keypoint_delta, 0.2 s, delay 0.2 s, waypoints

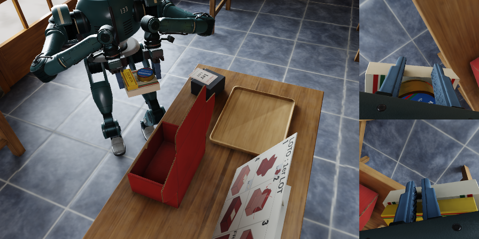R -266 778 968, 12 97 -22, -28 25 93, 9. L -124 778 1031, 4 97 -24, 36 -24 -90, 38. Base. Camera 925, -3 71 70, 100 4 0

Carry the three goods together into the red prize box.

R505498504509498497507500506 L495498500491499495492500495 B501497503
